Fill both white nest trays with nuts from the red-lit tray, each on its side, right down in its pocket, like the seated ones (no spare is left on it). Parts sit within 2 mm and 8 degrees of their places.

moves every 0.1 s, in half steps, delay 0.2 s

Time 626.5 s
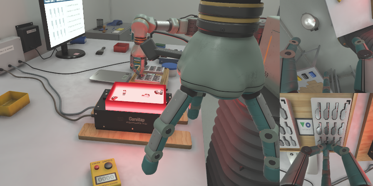C526 R499598508500600501435501424000t500491646i506505647m494502646e567543528 L521545305500600500504500600142t500582647i571459647m429459647e576507265

hold
R502492498
hold
hold
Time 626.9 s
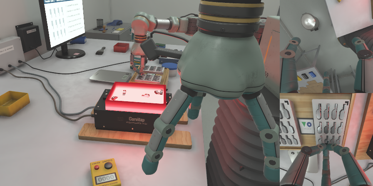C526 R499596508499600501435500424000t500491646i506505647m494502646e567542528 L521545305500600500504500600142t500582647i571459647m429459647e576507265

R502496500
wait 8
R503474496
R502448490
R500416469502498500500
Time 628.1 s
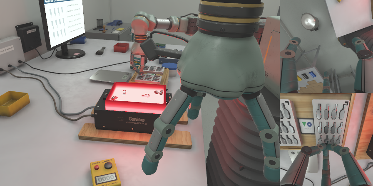C526 R499596508499600501435501424000t500491646i506505647m494502646e567542528 L521545305500600500504500600142t500582647i571459647m429459647e576507265

R499396445502496500500
R495390411502494502500
R494398385502492502500
R492414362504492503500
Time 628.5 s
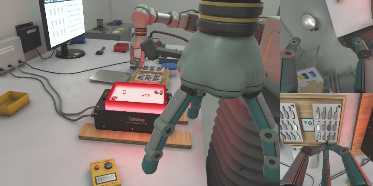C526 R499585505499600502436501423000t500491646i506505647m494502646e565537527 L521545305500600500504500600142t500582647i571459647m429459647e576507265

R491432349504492503500
R489452339504490503500
R490468335504490503500
R490488333504490503500
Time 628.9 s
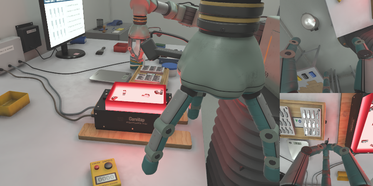C526 R497571484498600503439501421000t500491646i506505647m494502646e556529519 L521545305500600500504500600142t500582647i571459647m429459647e576507265

R490504333504490503500
R491528337502490502500
R492546345502490502500
R493566370502490502500
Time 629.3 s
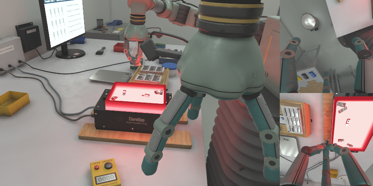C526 R494567457496600506444502417000t500491646i506505647m494502646e543526504 L521545304500600500505500600142t500582647i571459647m429459647e576507265

R495576399
R498574436500496502500
R501564465
R501546486500498502500
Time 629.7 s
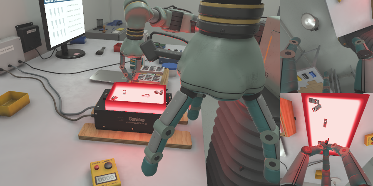C526 R492577434495600507448503415000t500491646i506505647m494502646e533532488 L521545304500600500505500600142t500582647i571459647m429459647e576507265

R503528494
R502514498
hold
hold
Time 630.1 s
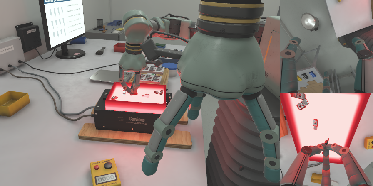C526 R492586430494600507449503414000t500491646i506505647m494502646e532538485 L521545304500600500505500600142t500582647i571459647m429459647e576507265

hold
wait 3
R503496505
hold
hold
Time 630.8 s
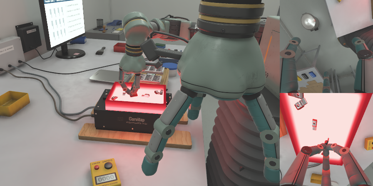C526 R492587430494600507449503414000t500491646i506505647m494502646e532539485 L521545304500600500504500600142t500582647i571459647m429459647e576507265

hold
R502498502
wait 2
R502506502
R504514503
R504518503
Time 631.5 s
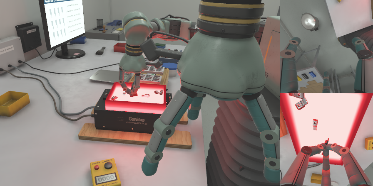C526 R492587430494600507449503414000t500491646i506505647m494502646e532539485 L521545304500600500504500600142t500582647i571459647m429459647e576507265

R504516503
R502510500
R502506500
Rt500507496i491493494m509496495
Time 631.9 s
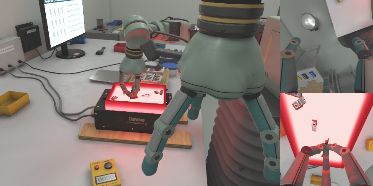C526 R492590430494600507449503414000t500491646i506505647m494502646e532541485 L521545304500600500504500600142t500582647i571459647m429459647e576507265

Rt500500499i500498498m500501499
Rt500495500i506502500m494505501
Rm494505501
hold
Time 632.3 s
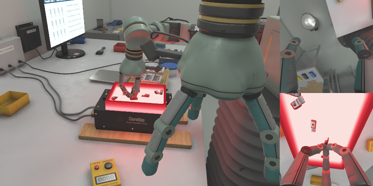C526 R492591430494600507449503414000t500491646i507505646m493503646e532542485 L521545304500600500504500600142t500582647i571459647m429459647e576507265

hold
hold
Rt500496500i504502500m497502500
R502496502
R502492502
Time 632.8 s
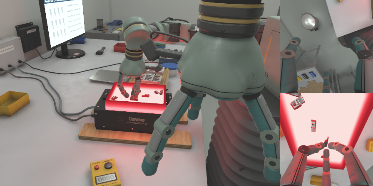C526 R492591430494600507449503414011t500487646i511507647m488507647e532542485 L521545304500600500504500600142t500582647i571459647m429459647e576507265

R502484502
R504476503
R504472503
R504472503
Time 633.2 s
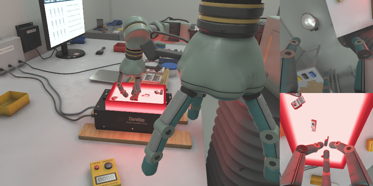C526 R492590430494600507449503414018t500483646i515509646m486509647e532541485 L521545304500600500504500600142t500582647i571459647m429459647e576507265

R502478502
R502484502
R502492500
hold
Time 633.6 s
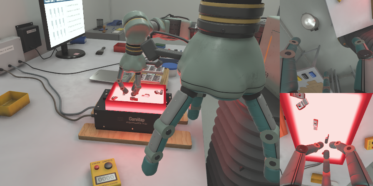C526 R492586430494600507449503414018t500483646i515509647m485509647e532538485 L521545304500600500504500600142t500582647i571459647m429459647e576507265

hold
hold
R504500503496508497500
R507504505493516496500
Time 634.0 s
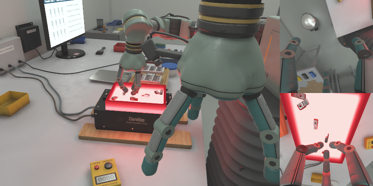C526 R492585430494600507449503414018t500483646i515509647m485509647e532538485 L521545304500600500504500600142t500582647i571459647m429459647e576507265

R509508508489530494500
R511510508487536491500
R509514506489530492500
R505516505
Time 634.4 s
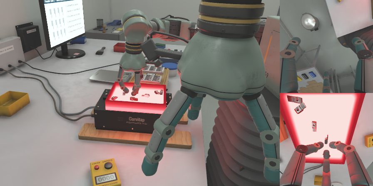C526 R492586430497600504441501420018t500483646i515509647m485509647e532540486 L521545304500600500504500600142t500582647i571459647m429459647e576507265

R504518503
R502518502
R502514500
R502510502t500504500i497498500m504497500
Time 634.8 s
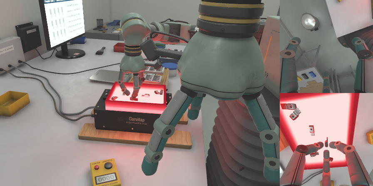C526 R493589431500600500433500426018t500483646i515509647m485509647e533544487 L521545304500600500505500600142t500582647i571459647m429459647e576507265

Ri496498500m505497500
Rt500505500i496498500
Rt500505500i496497500m505497499
Rt500504500i496497500m505497499
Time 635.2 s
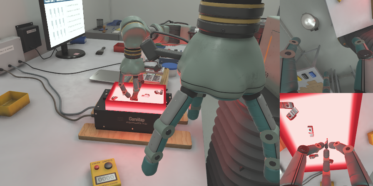C526 R493591431500600500433500426012t500486646i513507647m489507647e533545487 L521545304500600500504500600142t500582647i571459647m429459647e576507265

Rt500505500i496497500m505497500
Rt500505500i495497500m504498500
Rt500505500i500500499m499500500
Rt500502499i496498498m504498498
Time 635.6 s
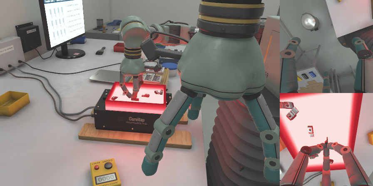C526 R493591431500600500433500426002t500491647i509505647m493504647e533545487 L521545304500600500504500600142t500582647i571459647m429459647e576507265

Rt500507496i490494494m510494494
Rt500510494i485491492m515491491
Rt500512493i484490490m516490490
Rt500512494
hold
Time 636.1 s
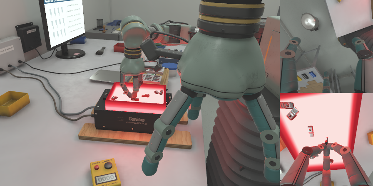C526 R493591431500600500433500426000t500492647i508505647m494504647e533545487 L521545304500600500504500600142t500582647i571459647m429459647e576507265

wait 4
R504498501
R504492501
R504484501
R502470502
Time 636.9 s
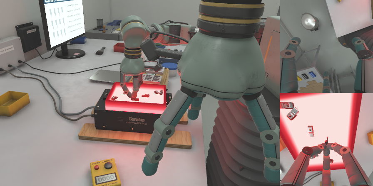C526 R493591431500600500433500426000t500493647i508505647m495503647e533545487 L521545304500600500504500600142t500582647i571459647m429459647e576507265

R502460502
R502460502
R504468501
R502478500
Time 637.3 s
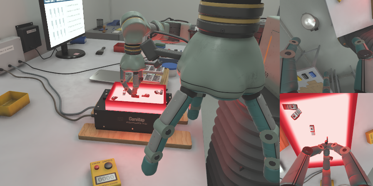C526 R493587431500600500433500426000t500492647i508505647m495503647e533543487 L521545304500600500505500600142t500582647i571459647m429459647e576507265

R502484502
hold
hold
hold
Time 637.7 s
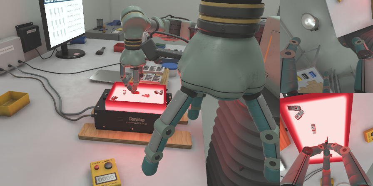C526 R493583431500600500433500426000t500492647i508505647m495503647e533540487 L521545304500600500504500600142t500582647i571459647m429459647e576507265

hold
R504480511
R505462525
R507450558
R509448589
